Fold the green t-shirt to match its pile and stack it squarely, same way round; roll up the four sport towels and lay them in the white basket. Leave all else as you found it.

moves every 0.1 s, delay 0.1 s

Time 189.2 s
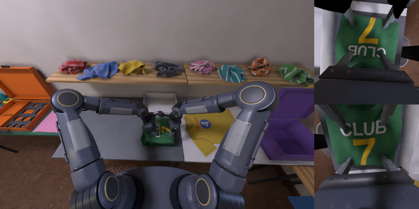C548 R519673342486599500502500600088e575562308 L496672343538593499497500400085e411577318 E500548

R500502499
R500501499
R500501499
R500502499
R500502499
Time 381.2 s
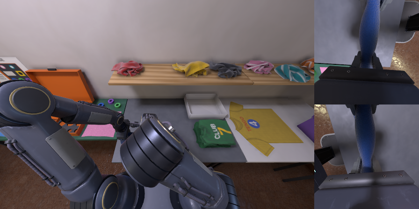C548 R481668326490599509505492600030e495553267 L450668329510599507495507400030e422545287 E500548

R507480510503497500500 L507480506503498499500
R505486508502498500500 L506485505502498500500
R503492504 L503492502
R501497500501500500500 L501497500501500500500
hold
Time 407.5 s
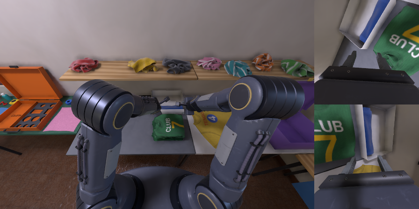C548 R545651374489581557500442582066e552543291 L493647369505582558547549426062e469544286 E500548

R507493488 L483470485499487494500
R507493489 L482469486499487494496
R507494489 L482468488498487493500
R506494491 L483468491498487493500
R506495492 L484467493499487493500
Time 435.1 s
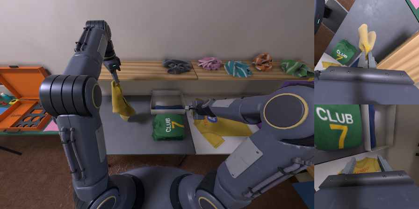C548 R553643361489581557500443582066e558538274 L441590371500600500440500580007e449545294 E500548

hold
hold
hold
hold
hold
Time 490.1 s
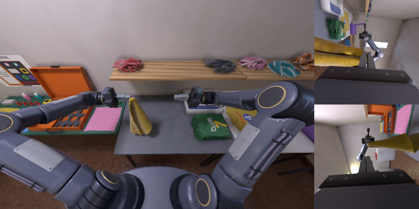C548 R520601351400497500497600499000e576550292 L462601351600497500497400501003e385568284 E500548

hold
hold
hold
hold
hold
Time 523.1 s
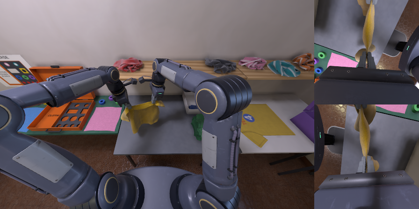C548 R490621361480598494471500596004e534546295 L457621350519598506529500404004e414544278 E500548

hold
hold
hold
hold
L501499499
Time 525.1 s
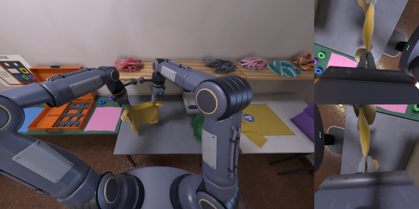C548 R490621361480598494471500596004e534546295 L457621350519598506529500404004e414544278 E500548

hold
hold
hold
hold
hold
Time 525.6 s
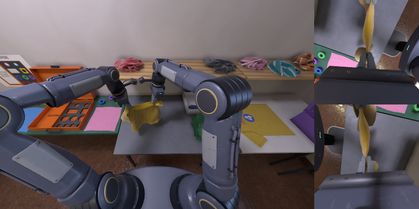C548 R490621361480598494471500596004e534546295 L457621350519598506529500404004e414544278 E500548

hold
hold
hold
hold
hold
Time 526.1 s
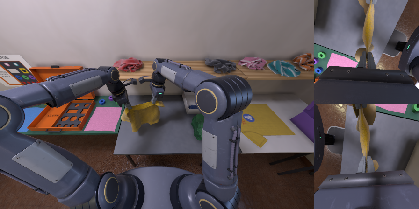C548 R490621361480598494471500596004e534546295 L457621350519598506529500404004e414544278 E500548

hold
hold
hold
hold
hold
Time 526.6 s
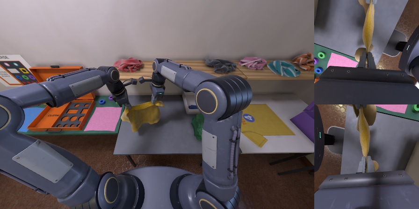C548 R490621361480598494471500596004e534546295 L457621350519598506529500404004e414544278 E500548

hold
hold
hold
hold
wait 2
R498499499500496500500 L499499495500496500500
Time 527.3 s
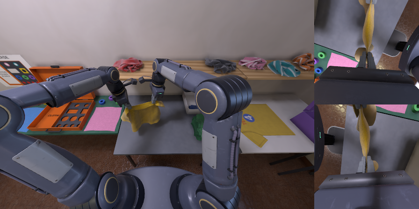C548 R490621361480598494471500596004e534546295 L457621350519598506529500404004e414544278 E500548

R494499499500492500500 L497499491500493500500
R490499499501489499500 L495498487499489501500
R487498500501487498500 L493498484499486502500
R486498500501485499500 L493499483499486502500
R486499499501485499500 L493499483499485501500
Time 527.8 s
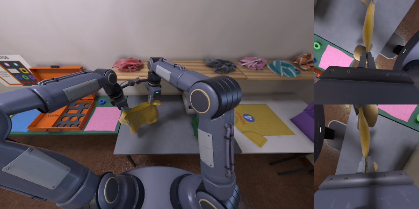C548 R485621361483598491454500589004e531549297 L454621345516598508546500411004e414542272 E500548

R485499499501485499500 L494499483499485501500
R484499499501485499500 L495499484499485501500
R484499499502485499500 L496499485499485502500
R485499499502485499500 L496499486499485502500
R485499498501485499500 L497499486498485501500
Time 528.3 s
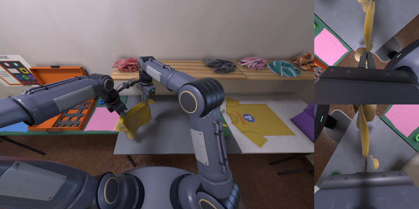C548 R476621361489599489429500571004e524554302 L450621336511599511571500430004e416540260 E500548

R483500499501484499500 L497499487498485501500
R483500499502485499500 L498500488498485501500
R483500498502485499500 L498500488498485501500
R483500498502485499500 L499500488499485501500
R483500498502485500500 L499500488499485501500
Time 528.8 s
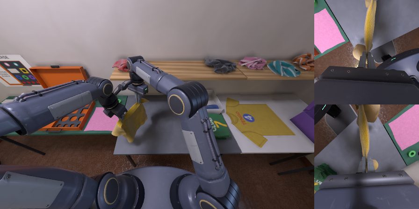C548 R466621361494599489412500548004e517559305 L449621330506599510588499452004e417539255 E500548

R482500498502485500500 L499500489498485501500
R482500498502485500500 L499501490498485501500
R482501498502484499500 L499501491498485501500
R482501498502485499500 L500501491498486501500
R485501498502488500500 L501501492498488501500
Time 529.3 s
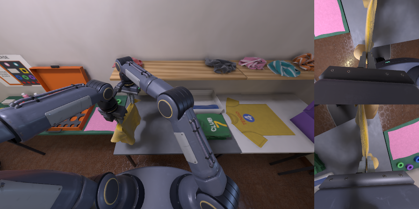C548 R457622361498600491403500524004e511564306 L448622325503600508597499476004e417539252 E500548

R490501498501491500500 L501500495499491500500
R496500498 L501500497500495500500
R499499499
hold
hold
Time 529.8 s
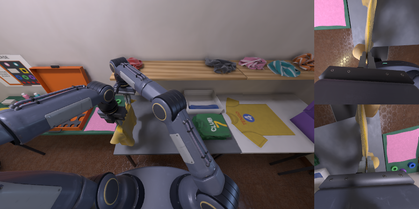C548 R453622361499600492401500514004e506568307 L448622324501600507599500487004e417539252 E500548

hold
hold
hold
L502499499
hold
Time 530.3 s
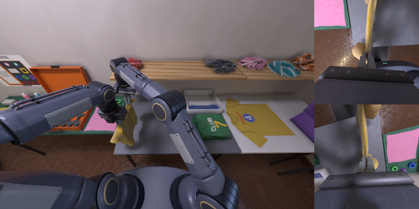C548 R453622361499600492401500514004e506568307 L448622324501600507599500487004e417539252 E500548

hold
hold
hold
hold
hold
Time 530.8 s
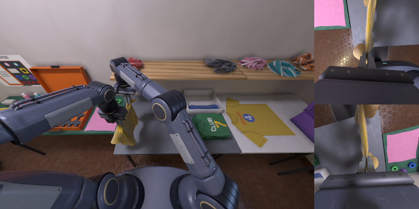C548 R453622361499600492401500514004e506568307 L448622324501600507599500487004e417539252 E500548

hold
hold
hold
hold
hold
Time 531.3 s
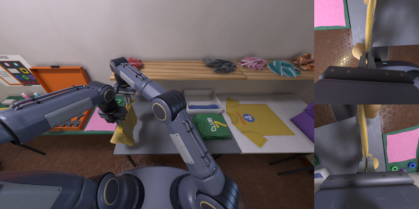C548 R453622361499600492401500514004e506568307 L448622324501600507599500487004e417539252 E500548

hold
hold
hold
hold
hold
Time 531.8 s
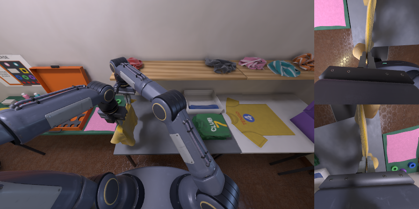C548 R453622361499600492401500514004e506568307 L448622324501600507599500487004e417539252 E500548

hold
R506506499501499500500 L506505498
R511513499 L511512498
R518520500e511487496 L517520499
R522526500 L521526499500500501500
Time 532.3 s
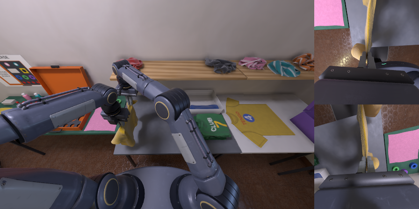C548 R457628361499600493401500513004e510565306 L452628324501600507599500487004e417539256 E500548

R523528499 L523528498
R524528499 L524528498500500500500
R525527499 L524527498
R525527499 L525527498
R525526500 L525527498
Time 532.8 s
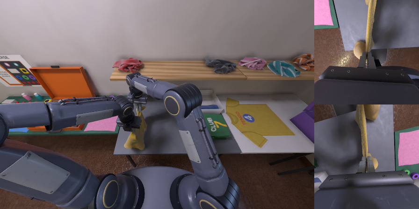C548 R468642360499600493401500513004e516561306 L463642323500600507599500486004e417541270 E500548

R526527500 L526527498
R526527499 L526527498e512512538
R526526499 L525527498
R526526499 L525527498
R525527499 L526527498
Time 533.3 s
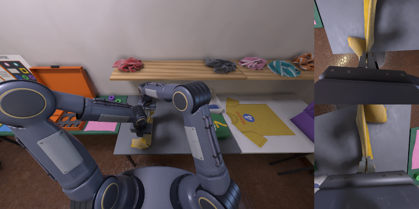C548 R483659360499600493401500513004e524561309 L478659323501600507599500486004e426547294 E500548

R526527499 L526527498
R526527500e506505507 L525527498
R526527500 L525528498
R525527499 L524527498
R525527499 L525527498
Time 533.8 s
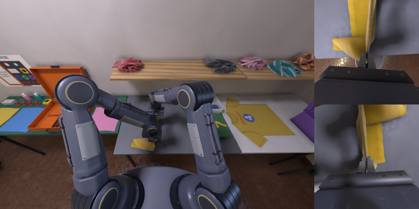C548 R495673360499600492401500513004e527563313 L490672322501600507599500486004e439553306 E500548

R525527500 L525528498
R525527500 L525527498
R524526500 L523526498
R520521500 L519522498
R514514500 L514515498
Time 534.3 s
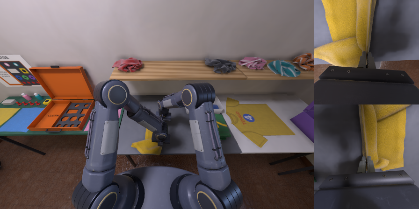C548 R509689359499600492401500513004e533569319 L504688322501600507599500486004e461564316 E500548

R506506500 L507507498
R501501501
hold
L499499499
hold
R500499499500500500500 L500499499500500500500
hold
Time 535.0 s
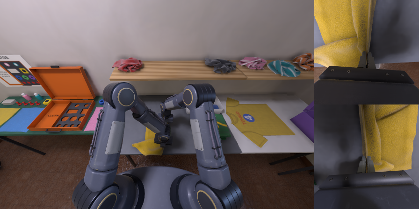C548 R512691359499600492401500513004e534570320 L506691321501600507599500486004e464566316 E500548

hold
hold
R500499499 L500499499
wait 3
R499499500500500500523 L499499499500500500523
L499500499
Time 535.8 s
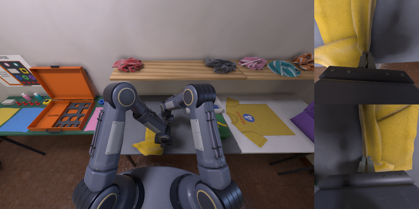C548 R512691359499600492401500513004e535570320 L507690321501600507599500486004e464566316 E500548

hold
hold
hold
L500499500
hold
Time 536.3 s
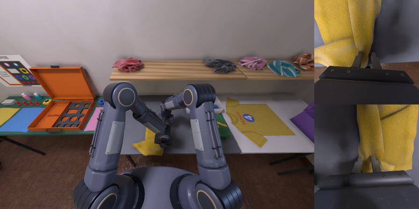C548 R512691359499600492401500513027e535570320 L506691321501600507599500486027e464566316 E500548

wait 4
R499499499501500500500 L499500499
hold
R499499499501500500500
hold
hold
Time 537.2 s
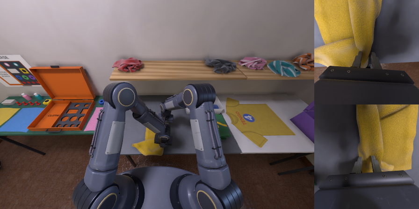C548 R511691359499600493401500513027e534570320 L506691321501600507599500486027e464566316 E500548

R500488501500501500503 L498489500500501500503
R500477502499502500505 L497478500501502500505
R500468500498504500500 L495470501502504500500
R502466499497506501506 L494467502502506499507
R503475499496509502500 L492475505503509498500
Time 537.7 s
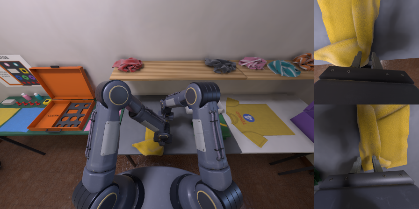C548 R512683359499600492401500517032e536566317 L505683322501600509599500483032e459561313 E500548

R504488499495512502500 L490486507504511498500
R505493500495514503500 L486490511505514497500
R505494501495515503503 L481491514506515497504
R504495502495515503500 L478492516505515497500
R505496503495515503500e505504504 L476493519505515497500
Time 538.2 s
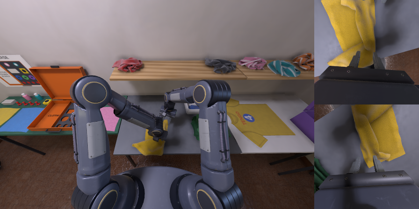C548 R514674360490598484409498541038e543564316 L497673328510598516591498459038e442554308 E500548

R505496503495515503500 L475495521505515497500
R505496504495515503504 L474495523506515497503
R505497504495515503500 L475495523506515496500
R504498504495515504500 L476496524505515496500
R504498504495515504500 L479497523505515497500
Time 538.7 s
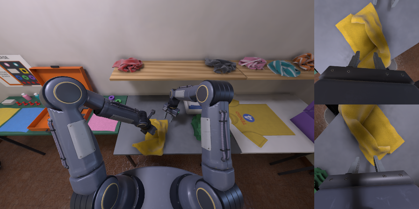C548 R517673362479595479425498566042e547566318 L484671341522595521575497434041e422557306 E500548

R504498504495515503503 L483498522505515497503
R503498504495514504500 L488499520505514495500
R502500504496513507500 L491500518505514494500
R502501504496513509500 L493502518505514492500
R502503505496513509500 L494504517504513491500
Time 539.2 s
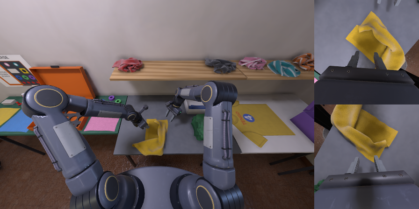C548 R518672365466591478443499582045e552568319 L476670351534592522557498418044e408564306 E500548

R501505505497513509500 L495506517503513491500
R501507505497513509503 L495508517504513491503
R501508505497513509500 L496510516504513490500
R501510505497513510504e514514506 L496511516504513490504
R501511505497513510500 L497513516504513491500
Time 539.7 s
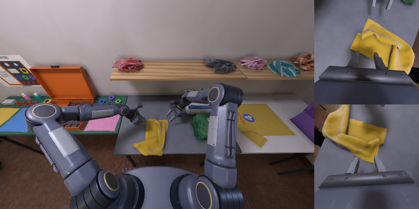C548 R519676368444581484468497595045e563575322 L473675362556581515532496406048e386595307 E500548

R501512505497513509500 L498515516504513491500
R501513506497513509500 L498516516504513491500
R501513506497512509500 L499516515504512491500
R501511505497510508500 L500514511503510493500
R501508503498507506500 L500510508502507495500
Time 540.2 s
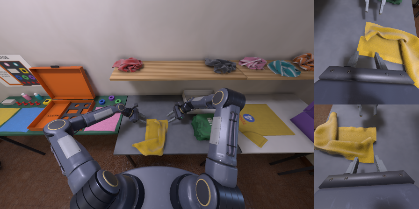C548 R519683371430571493489498599049e570582324 L472683370570571506511498401048e383617309 E500548

R501504501499504503500 L501505504501504497500
hold
hold
hold
R498502498 L502502499e500506499
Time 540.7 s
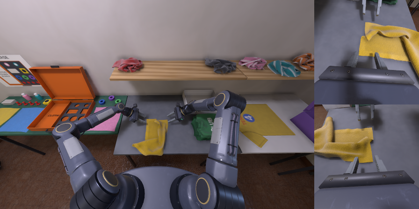C548 R519685372426567497496500600049e573585325 L472686372574567502504499400048e384625310 E500548

R496505497 L504504499501500500500e502508501
R493508496500501500500 L507507499501501500500
R492510496501502500500 L509509500
R491511496501502500500 L510511500500501500500
R492510496500502500500 L509510499500502500500
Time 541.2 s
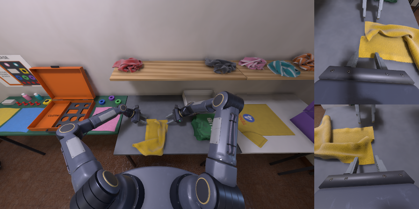C548 R516690371426567499498500600049e572588326 L476691372574567502502500400048e386629312 E500548

R494508496 L508508499
R495506496500501500500 L506505499
R497503498 L503502499
hold
hold
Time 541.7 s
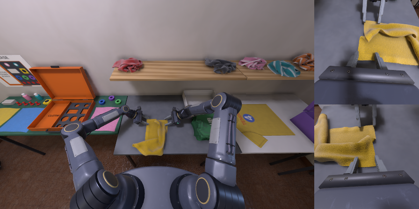C548 R513693370426567500500500600049e572590327 L478693372574567501501500400048e388631313 E500548

hold
R501500499 L500500499
R501501499 L500501499
R500502499 L500502499
R500502499 L500502499
R500502499 L500502499
L500502499
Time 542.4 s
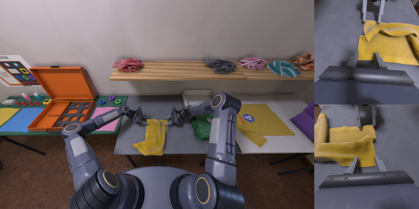C548 R513694370426567500500500600049e572590327 L478694373574567501501500400048e388631313 E500548

hold
hold
R500502499500500500496 L500502499500500501496
hold
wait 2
R500502499500500499497
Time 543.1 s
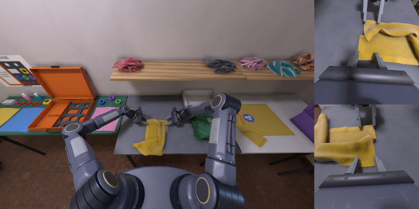C548 R513694370425566500500500600045e573591327 L478694373574567501501500400045e388631314 E500548

hold
R500502499501500499496 L500502499501500500495
hold
L500502499500500501497
hold
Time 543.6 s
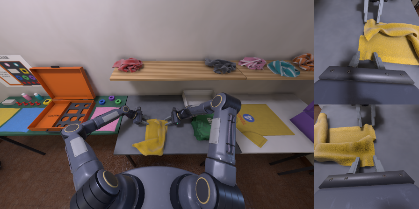C548 R513694370426567500500500600039e573591327 L478694373575567501501500400037e388631313 E500548

R500502500500500500494 L500501499500500501496
hold
L500502499
hold
R500502499500500499495 L500502499500500500494
hold
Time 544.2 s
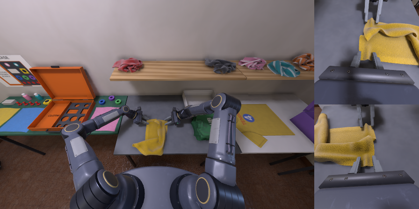C548 R513694370425566500500500600033e573591327 L478694373574567501501500400034e388631313 E500548

R500502499500500499497
hold
R501502499501500500496 L500502500501500501494
hold
hold
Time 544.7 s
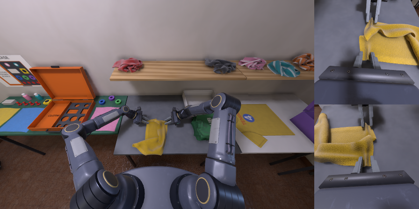C548 R513694370425566500500499600022e573591327 L478694373575567501501501400022e388631313 E500548

hold
R500502499500501499494 L500502499500500501495
hold
L500502499500500500497
hold
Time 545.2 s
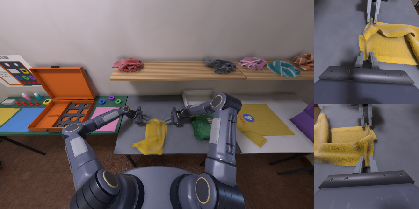C548 R513694370425566501500500600017e573591327 L478694373574567501501500400018e388631313 E500548

R501502500500500499494 L500502499500500501496
hold
hold
hold
R501503499500500500496 L500502499500500500496
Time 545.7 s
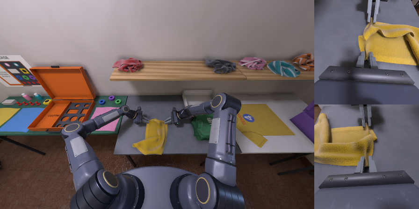C548 R513694370425567500500500600012e573591327 L478694373574567501501500400012e388631314 E500548

hold
R500502499 L500502499500500501497
hold
hold
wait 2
L500502500500500500490
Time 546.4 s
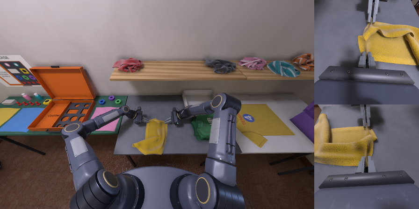C548 R513694370425566500500500600007e573591327 L478694373574567501501500400005e388631314 E500548

hold
hold
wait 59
R500499499500500500500
hold
R500500499500500500495
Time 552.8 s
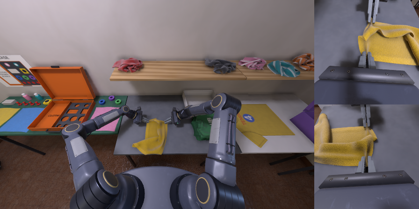C548 R513694370425566500500500600007e573591327 L478694373575566501501500400004e388631313 E500548

hold
hold
R500500499500500500506
hold
R500500499500500500490
hold
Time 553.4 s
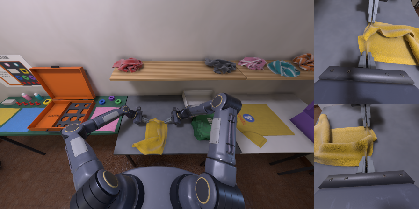C548 R513694370425566500500500600004e573591327 L478694373575566501501500400004e388631313 E500548

hold
hold
R500500500
hold
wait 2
R500495499 L500495497501500500500
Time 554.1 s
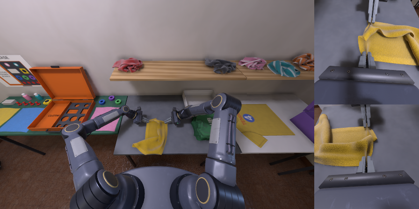C548 R513694370425566500500500600004e573591327 L478694373575566501501500400004e388631313 E500548

R500488499500500501500 L500487495501501498500
R499478498500500503500 L499476494500501496500
R499470497501500505500 L498469492500501495500
R500467496501501507500 L496467491500501493500
R502467495500500508500 L495467491500501492500
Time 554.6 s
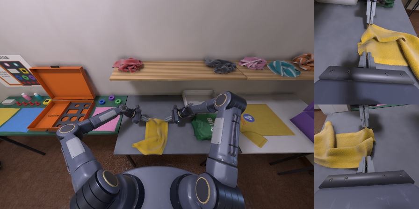C548 R513684369422562501500499600004e576584323 L478683370578562501500501400004e383627309 E500548

R505468494500500509500 L492467492500501491500
R506468492500500509500e512489488 L490468492500501491500
R507468490500500509500e510488488 L490468492500500491500
R505467490499500509500e511488487 L491468492500500491500
R503468491500500508500e510490488 L492468492500500492500
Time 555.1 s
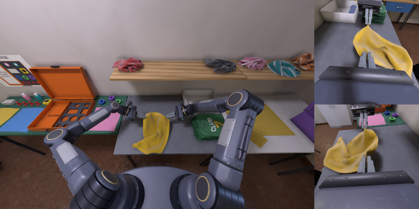C548 R516666366413549501501499600004e583577316 L473666366587549500500501400004e377627301 E500548

R502467491500499508500 L494467492500500492500
R502467491500499508500 L495467491500500492500e494502490
R501466491500500508500 L496466491500500492500e495503491
R501467492500500508500 L496467491500501492500
R500467492500500509500 L496466491500501492500
